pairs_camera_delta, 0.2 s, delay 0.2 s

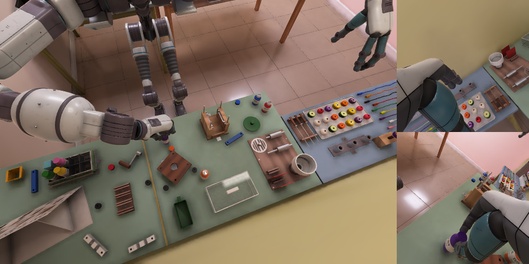R -145 13 745, 0 42 91, 85 -47 22, 8, tips 22 38 153, 24 78 155, 9 54 90. L 524 -282 622, 0 42 91, -27 -87 41, 119, tips 22 14 152, 30 -130 154, 6 -130 154. Base. Camera 767, 0 -42 -91

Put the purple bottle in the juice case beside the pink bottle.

R: position x=-64 y=-5 z=-48 rotation rx=+0.3 ry=+4.2 rz=+8.6 grip=-8 thumb thumb_x=+1 thumb_y=+12 thumb_z=-3 index index_x=+2 index_y=-11 index_z=-3 middle middle_x=+0 middle_y=+0 middle_z=-6 | L: position x=+0 y=-1 z=+0
